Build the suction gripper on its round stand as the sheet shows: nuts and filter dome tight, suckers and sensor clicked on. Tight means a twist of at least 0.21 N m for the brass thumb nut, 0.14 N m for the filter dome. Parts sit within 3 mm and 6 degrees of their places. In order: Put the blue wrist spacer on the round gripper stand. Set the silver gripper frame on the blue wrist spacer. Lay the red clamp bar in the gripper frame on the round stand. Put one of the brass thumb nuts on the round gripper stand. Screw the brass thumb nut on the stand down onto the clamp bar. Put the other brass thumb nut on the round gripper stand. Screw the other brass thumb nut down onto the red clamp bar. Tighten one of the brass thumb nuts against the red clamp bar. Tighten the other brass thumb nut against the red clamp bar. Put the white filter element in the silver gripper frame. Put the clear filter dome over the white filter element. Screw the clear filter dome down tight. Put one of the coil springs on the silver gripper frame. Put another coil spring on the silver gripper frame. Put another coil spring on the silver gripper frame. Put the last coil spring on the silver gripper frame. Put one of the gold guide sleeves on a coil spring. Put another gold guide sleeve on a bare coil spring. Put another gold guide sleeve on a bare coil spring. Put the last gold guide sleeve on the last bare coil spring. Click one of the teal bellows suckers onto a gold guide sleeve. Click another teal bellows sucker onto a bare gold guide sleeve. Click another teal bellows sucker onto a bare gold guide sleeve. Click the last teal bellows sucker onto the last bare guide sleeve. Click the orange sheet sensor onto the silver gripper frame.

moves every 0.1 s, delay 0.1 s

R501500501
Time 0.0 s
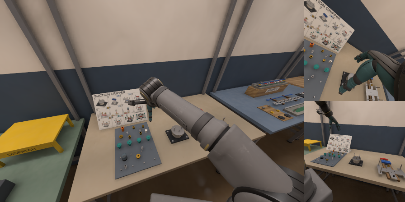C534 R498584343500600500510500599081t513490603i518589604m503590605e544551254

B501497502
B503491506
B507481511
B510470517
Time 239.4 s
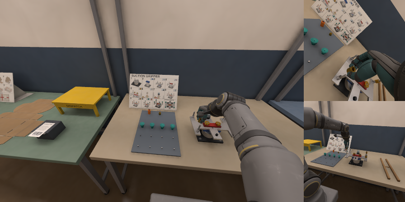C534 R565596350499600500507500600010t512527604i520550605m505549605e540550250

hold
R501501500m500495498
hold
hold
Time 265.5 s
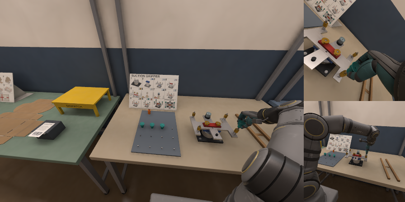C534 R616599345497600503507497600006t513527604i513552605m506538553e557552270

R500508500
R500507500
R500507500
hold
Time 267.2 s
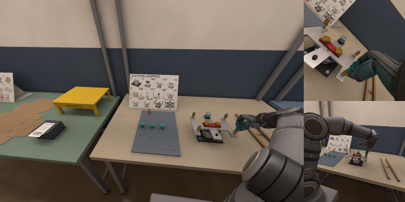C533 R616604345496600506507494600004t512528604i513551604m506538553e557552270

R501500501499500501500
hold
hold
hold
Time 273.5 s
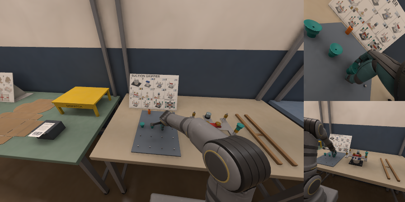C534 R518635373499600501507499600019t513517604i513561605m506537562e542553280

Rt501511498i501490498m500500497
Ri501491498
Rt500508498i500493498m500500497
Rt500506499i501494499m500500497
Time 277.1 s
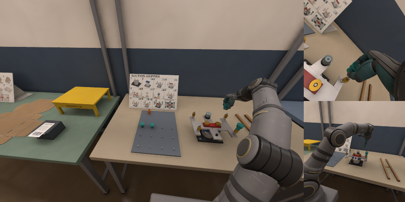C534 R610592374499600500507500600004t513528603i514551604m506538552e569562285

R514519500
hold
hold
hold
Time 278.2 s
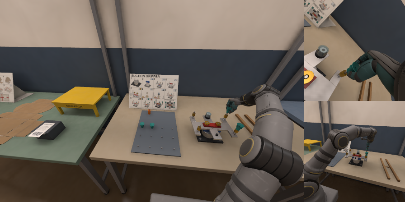C534 R618599374499600502507498600004t513528603i514551604m506538552e573564286

R499508500t501507498i500492497
R499508500
R500509500
R500500500
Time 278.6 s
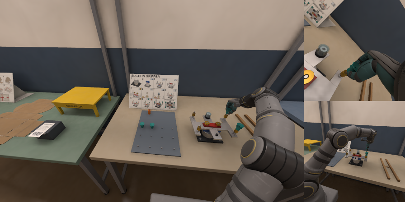C534 R618601375500600504507496600004t513528603i513551604m506538552e572563285

R500499500
hold
hold
hold
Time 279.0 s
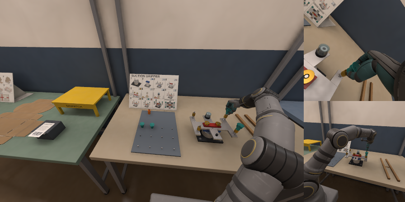C534 R618601374499600504507496600005t514527604i513550604m506538552e572563285

hold
hold
Rt500507499i501494499
R500498500
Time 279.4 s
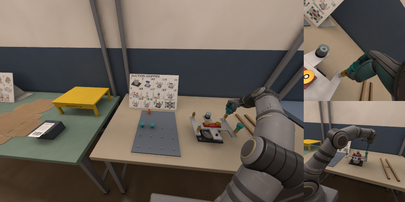C534 R618601374499600504507496600006t514526604i513551604m506538552e572563285

R500496500t500506499i501495499
R500494500
R500493500
Rm500500501
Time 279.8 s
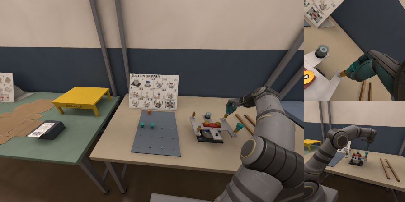C534 R618600374500600504507496600007t514526604i513552605m506538552e572563285

R500497500
hold
hold
Rt499505498
hold
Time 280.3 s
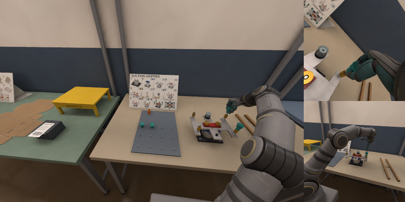C534 R618599374499600504507496600007t514526604i513552605m506538553e572563285

Rt500507498i501493498
R500502500501500500500t500509497i501491497
R500504499502500500500
R500505499t500510497
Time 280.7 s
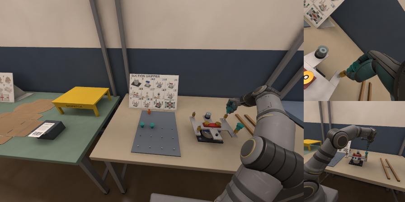C534 R618599374499600504507496600006t513526604i513552605m506538553e572563285

R500505499
R500504500501500500500m500500499
Rt501509498
R500502500
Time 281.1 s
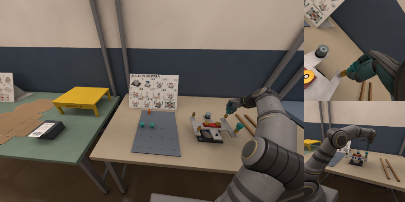C534 R618601374500600505507495600006t513526604i513551605m506538553e572563284

R500502500
R500503500
R500503500
R500505500
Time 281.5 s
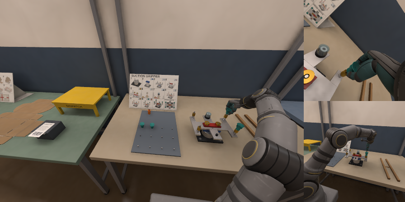C534 R618601374500600506507494600006t514526604i513551605m506538552e572562283

R500506500
hold
hold
hold
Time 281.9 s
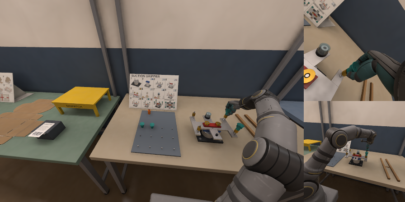C534 R618603374499600506507494600006t514526604i513551605m506538552e572562283

hold
Rt500512496i502489496m500500501
R500502500t501521492i504480492m500499501
R500505500t502529487i505473486
R500506500
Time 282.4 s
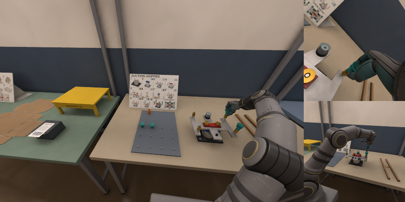C534 R618603374500600506507494600005t513527604i513551604m506538553e572562283

R500507500t503529487i506473486
R500509500t503529486
R500510500
R500512500
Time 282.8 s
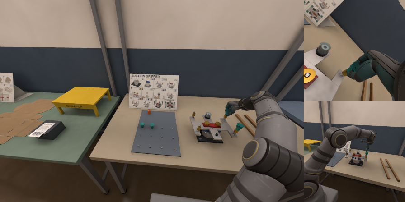C534 R618604374500600507507493600004t513527604i513550604m506538553e572562283

R500513501
R500500501499500500500
hold
hold
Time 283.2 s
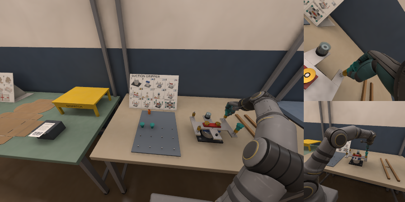C533 R618604375500600507507493599004t513527604i513550604m506538553e572562283

hold
hold
hold
R500499500
R500498500
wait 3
Rt502515495i503485495
Rt500501500i500499500
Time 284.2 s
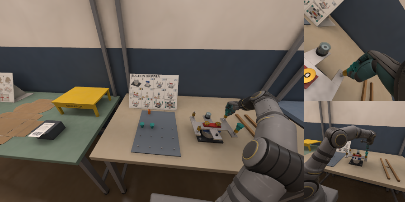C534 R618604374500600506507494600004t513527604i513550604m506537553e571562283

R500499500t500499500i500501500
Rt499499500i499501500
Rt500499499i500501499
Rt500498499i500502499
Rt500491500i500510500m500499502
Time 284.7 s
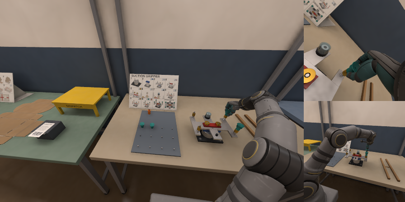C534 R618604374500600506507494600008t513524604i513553605m506537553e571562283

Rt500487500i500515500m500500505
Rt500490501i500511501
Ri500505500m499500505
Rm499500505
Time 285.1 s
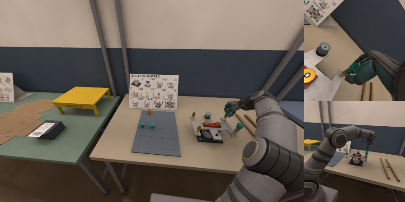C534 R618604374500600506507494600024t513514604i513565605m506537557e571562283

R500498500m499499503
R500488501m500500503
R499477501m500500502
R490469501
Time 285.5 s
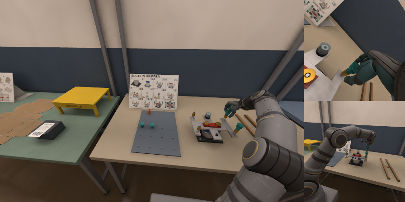C534 R618603374500600506507494600026t513512605i513566605m505536561e571562283

R477468500
R458476501
R442486501499499500500
R431495501
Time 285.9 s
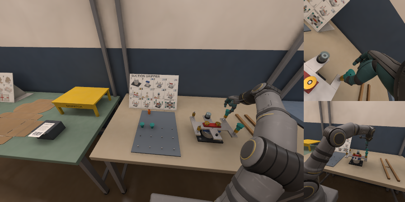C534 R613594374500600506507494600026t513512605i513566605m505536563e568560282

R426501500498499501500
R425505500498500501500
R425507500
R425509500498500500500
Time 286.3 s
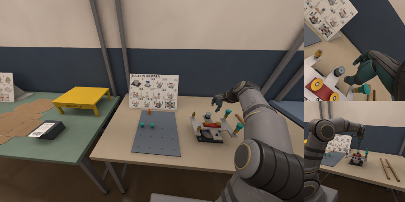C534 R591593374500600505507495600026t513512605i513566605m505536563e557554276

R425510500
R426511501
R426512501498500500500
R426513501
